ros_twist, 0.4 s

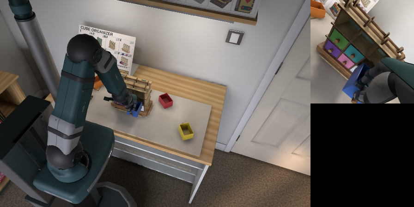R 100 431 151, 4 -11 -99, 5 99 -11, 0, tips 15 40 124, 21 53 125, 4 55 125. Base. Camera 448 -251 1108, -19 62 -76, 94 33 3

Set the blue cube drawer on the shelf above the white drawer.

twist: {linear: {x: 0.002, y: 0.015, z: -0.005}, angular: {x: 0.08, y: 0.00, z: 0.00}}
gripper: {position: 0.000}
thumb: {thumb_x: 0.000, thumb_y: 0.000, thumb_z: 0.000}
index: {index_x: 0.000, index_y: 0.000, index_z: 0.000}
middle: {middle_x: 0.000, middle_y: 0.000, middle_z: 0.000}
cmd_vel: {linear: {x: 0.000, y: 0.000}, angular: {z: 0.000}}
